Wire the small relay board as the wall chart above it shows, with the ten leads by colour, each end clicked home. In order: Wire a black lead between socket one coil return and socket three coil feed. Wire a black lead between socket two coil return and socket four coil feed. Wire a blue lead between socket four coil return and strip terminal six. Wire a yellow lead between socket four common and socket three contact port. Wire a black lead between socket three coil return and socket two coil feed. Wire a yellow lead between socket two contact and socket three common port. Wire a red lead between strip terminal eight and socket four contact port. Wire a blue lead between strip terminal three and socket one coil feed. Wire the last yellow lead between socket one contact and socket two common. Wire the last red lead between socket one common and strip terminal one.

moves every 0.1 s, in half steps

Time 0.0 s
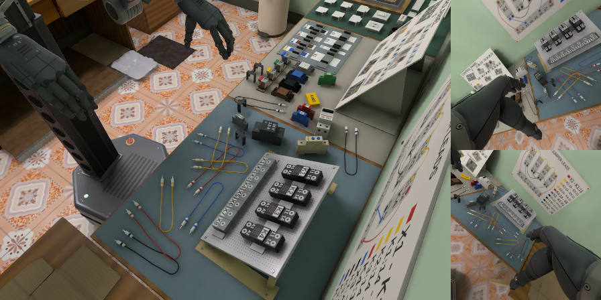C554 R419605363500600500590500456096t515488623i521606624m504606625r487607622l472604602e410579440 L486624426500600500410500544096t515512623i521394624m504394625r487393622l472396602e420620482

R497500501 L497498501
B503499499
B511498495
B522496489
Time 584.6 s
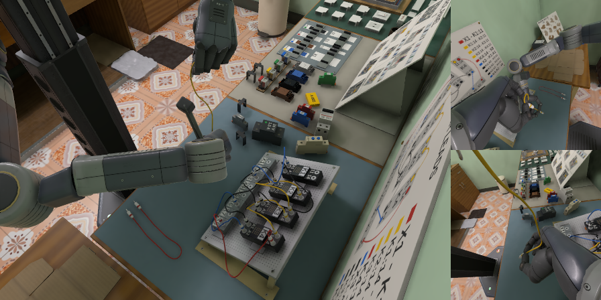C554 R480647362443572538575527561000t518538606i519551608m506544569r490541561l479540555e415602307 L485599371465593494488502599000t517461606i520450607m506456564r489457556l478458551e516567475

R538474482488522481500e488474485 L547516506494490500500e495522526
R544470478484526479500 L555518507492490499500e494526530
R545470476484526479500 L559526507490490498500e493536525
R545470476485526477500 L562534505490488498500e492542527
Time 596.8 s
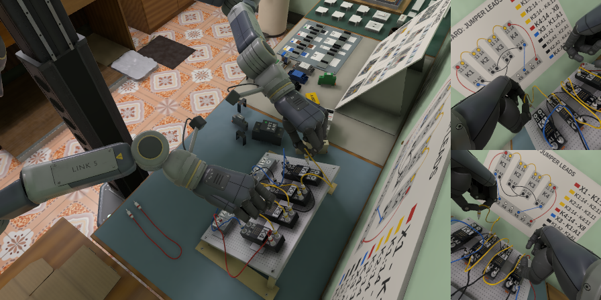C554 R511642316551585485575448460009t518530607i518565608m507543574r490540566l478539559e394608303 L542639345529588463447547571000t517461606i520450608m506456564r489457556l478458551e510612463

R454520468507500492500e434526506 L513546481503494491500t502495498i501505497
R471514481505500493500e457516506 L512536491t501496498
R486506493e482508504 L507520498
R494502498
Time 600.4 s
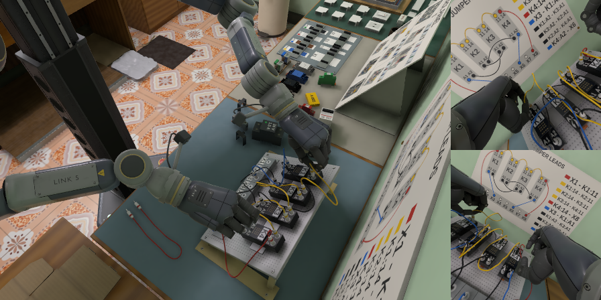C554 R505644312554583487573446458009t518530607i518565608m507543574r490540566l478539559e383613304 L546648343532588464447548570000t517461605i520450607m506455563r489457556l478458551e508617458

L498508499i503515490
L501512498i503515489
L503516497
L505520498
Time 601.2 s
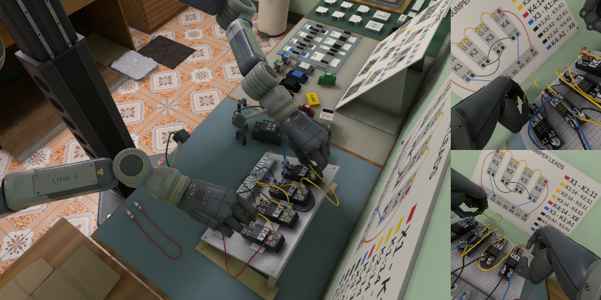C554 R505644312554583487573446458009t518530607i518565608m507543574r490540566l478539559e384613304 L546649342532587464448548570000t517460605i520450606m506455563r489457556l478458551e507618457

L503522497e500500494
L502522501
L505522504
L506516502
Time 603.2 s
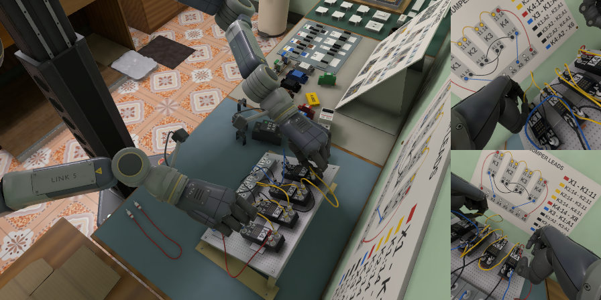C554 R504644313555583487573446458009t518530607i518565608m507543574r490540566l478539559e384613304 L547650342532587463448549570000t517460603i520449605m506455563r489457556l478458551e507618457

L512542496t502488495i502513494l501500501
L511542498t502490497i502510496m500501501r500500501l501501501
L510542502t502493499i501508498m500501502r500501502l501501502
L508534501t501497501i500505500m500501503r500501503l501501502
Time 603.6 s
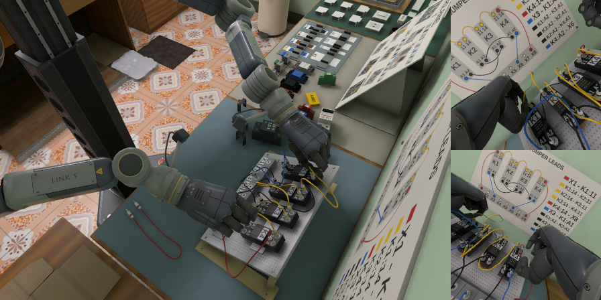C554 R505644312555583487573446458009t518530607i518565608m507543574r490540566l478539559e384613304 L547651342532587463448549570000t517460603i520449604m506456564r490458558l478459552e507619457

L506524500i500505501m500501504r500501503l501501503
L504514499m500500504r500501503l500501503
L504508499m500500504r500501503
L503508499l500500502
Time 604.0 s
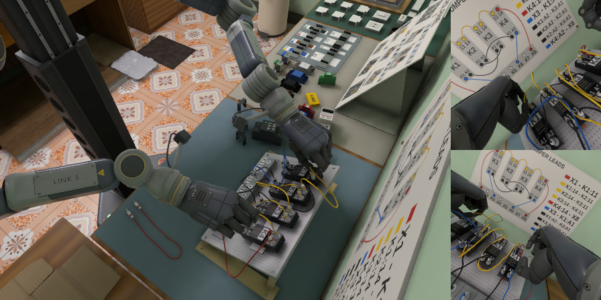C554 R505644312554583487573446458009t518530607i518565608m507543574r490540566l478539559e384612304 L547650342532588464447548570000t517461604i520450606m506456569r490459561l478460555e507618457

L502508501l501500501
Lt502495500i501505499
Lt502495499
Lt502494499i501506498r500500499
L499502502i501507497m500500499l500500499
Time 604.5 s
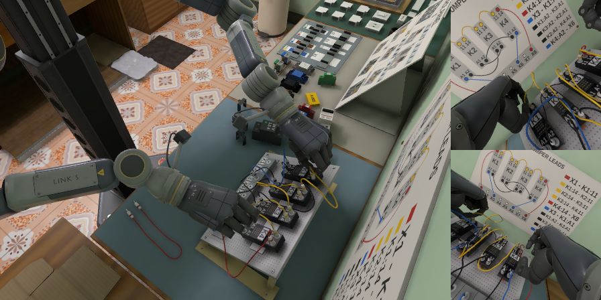C554 R505644312554583487573446458009t518530607i518565608m507543574r490540566l478539559e384612304 L547650342532588464447548570000t517461605i520450606m506456570r490459562l479460556e507618457

L497494503t502494498
L497494503t501497499i500502498m500500501r500500501l500500501e506492500
Lt501504500i499493500m500500502r500500502l501501502
Lt501508502i498487500m500499503r500501505l501501503
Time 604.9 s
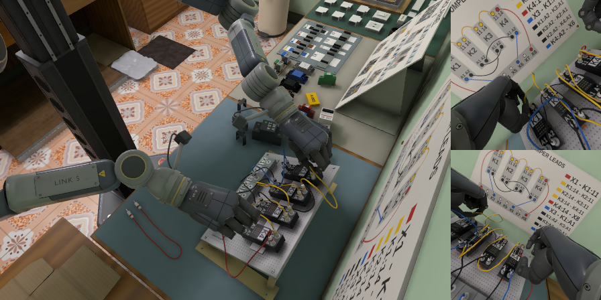C554 R506645312554583488573446458009t518530607i518565608m507543574r490540566l478539559e383613304 L547649342532588465447547570000t517462606i519449607m507456570r490459562l478460556e508618457

Lt501509501i498486501m500500502r500501503l501501503
Lt501507500i499491501m500500502r500500502l500500502
Lt500503499m500500502r500500501
hold
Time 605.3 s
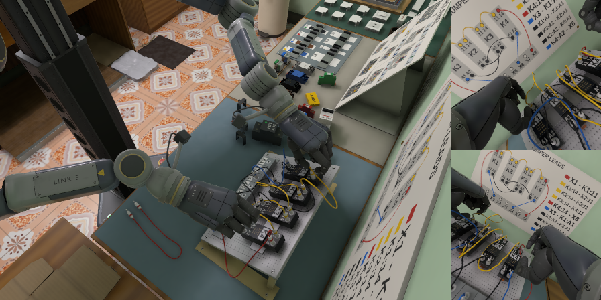C554 R505644312554583487573446458009t518530607i518565608m507543574r490540566l478539559e383613304 L546649342532588465447548570010t518470606i518436608m507456573r490460566l479461559e508617457

L499496502m500500502
L505484515
L509472527
L509464533
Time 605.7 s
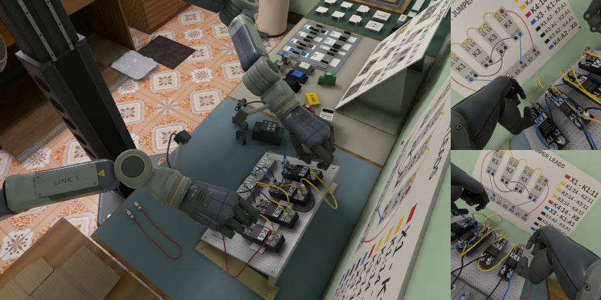C554 R506644312554583487573446458009t518530607i518565608m507543574r490540566l478539559e383613304 L548646345532588465447548570010t517470606i518436608m507456574r490460566l479461559e509616460

L508456537
L503442546e515462541
L496430552e515454548
L492428550e511454546
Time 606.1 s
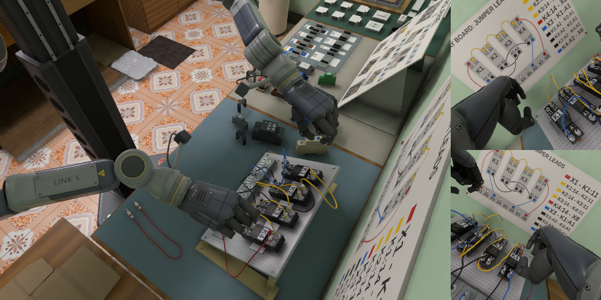C554 R506644312554583487573446458009t518530607i518565608m507543574r490540566l478539559e383613304 L548634354532588465447548570010t517470606i518436608m507456574r490460566l479461559e511608469

L492434546e509456539
L495448537
L497466525
L498482512
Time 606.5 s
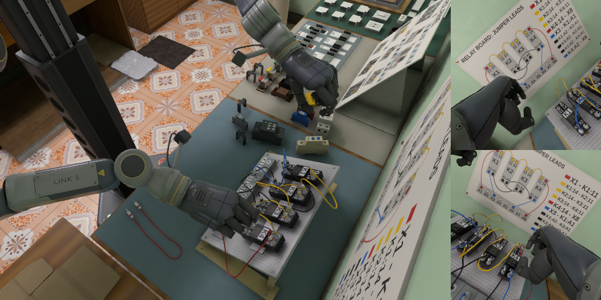C554 R506644312554583487573446458009t518530607i518565608m507543574r490540566l478539559e383613304 L548623362532588465447548570010t517470606i518436608m507456574r490460566l479461559e512601477

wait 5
L498500499
hold
hold
hold
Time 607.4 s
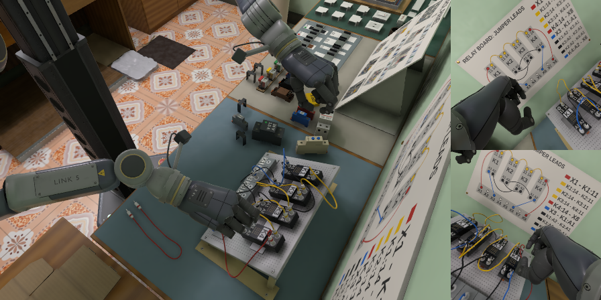C554 R506644312554583487573446458009t518530607i518565608m507543574r490540566l478539559e383613304 L548622362532588465447547570010t517470606i518436608m507456574r490460566l479461559e512601477

Re500512506
Re494536521
Re493554536
Re495560543
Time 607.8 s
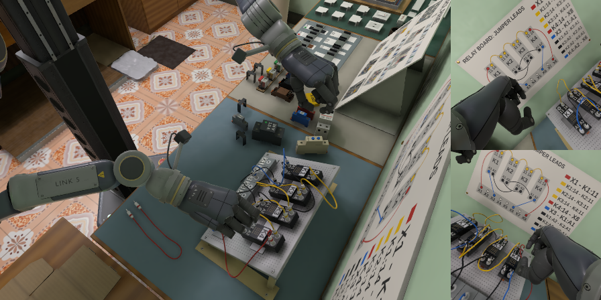C554 R506644312554583487573446458009t518530607i518565608m507543574r490540566l478539559e382619308 L548622362532588465447547570010t517470606i518436608m507456574r490460566l479461559e512601477

Re498558546
Re500554547
Re504550548
Re506536536
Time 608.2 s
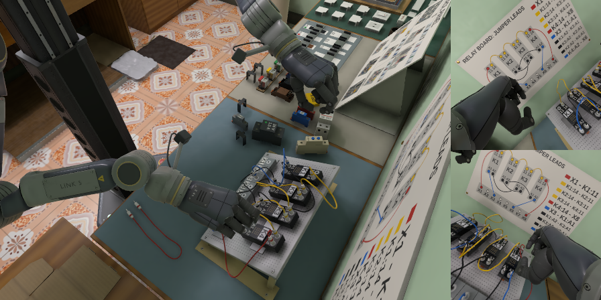C554 R506644312554583488573446458009t518530607i518565608m507543574r490540566l478539559e381631318 L547622362532588465447547570010t517470606i518436608m507456574r490460566l479461559e512601477

hold
hold
hold
R476494502505498504500 L482506496503506499500t500499500i500502499
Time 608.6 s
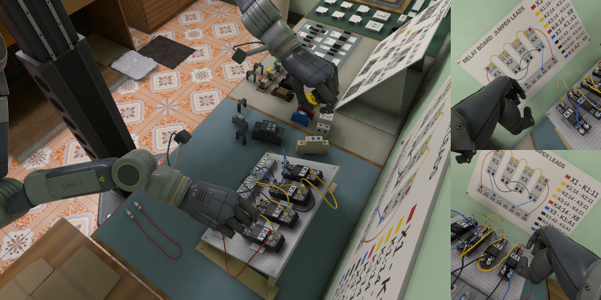C554 R506644312554583487573446458009t518530607i518565608m507543574r490540566l478539559e382633320 L548622362532588465447547570010t517470606i518436608m507456574r490460566l479461559e512601477

R451490501509496510500 L463514491505512498500t501495498i501506497m500500498r500500498l500500499
R423488500514494514500 L438524482508518496500t500498500i500503499m499500500r500500499l501500500
R405488504519492518500 L422532476512524496500t501494498i501506498m500500498r500500498l501500498e505498485
R396488505520490520500 L411536474515526495500t500501501i500498501m500500501r500500501l500500501e509492476
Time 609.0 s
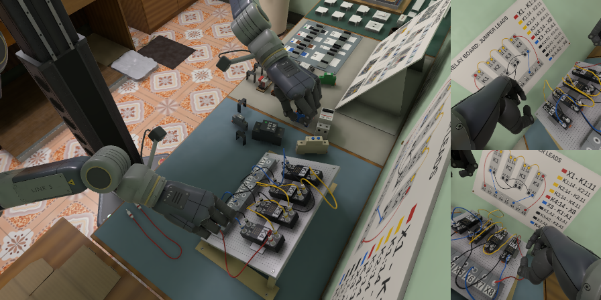C554 R491642313547588498579457457009t518530607i518565608m507543574r490540566l478539559e369627315 L536628358529589466458544579004t518467605i518440606m506456573r490460565l479461559e513601475

R394488504520490520500 L408538473513528494500l500500501e510494474
R394486504522490521500 L406540472513530494500i499496502
R394486506522488523500 L406540472514530497500
R394486506522488523500e418414498 L408540473514530497500
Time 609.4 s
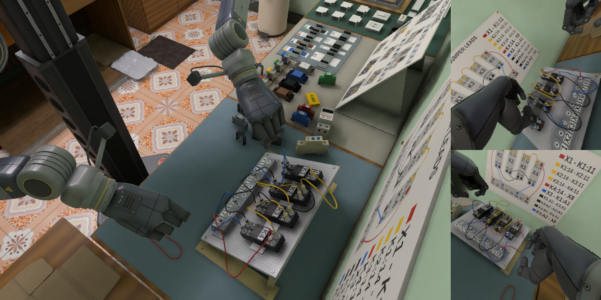C554 R467640314532594515588476458009t518530607i518565608m507543574r490540566l478539559e350611311 L516636352526592470478536591006t518468606i518438608m506456574r490460566l479461560e514601468

R396486505522490521500e424424511 L408540473514530497500
R405488504518492519500e437442520 L408540473515528495500
R418490502515492516500e451462525 L408540473515528495500
R439492504512492513500e468476518 L408538473512530496500
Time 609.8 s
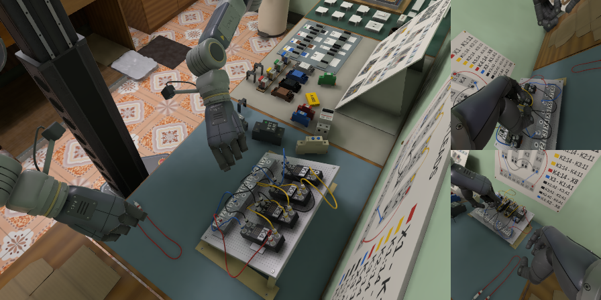C554 R447638315518594529592494462009t518530607i518565608m507543574r490540566l478539559e335599316 L495646346524594474500526596007t518468606i518437608m506456574r490460566l479461560e516600456

R463494503510496508500e483486511 L408540473512530496500
R482496502505498504500 L408540473514528497500
L408540473515528495500
L408540473515528495500e484492415
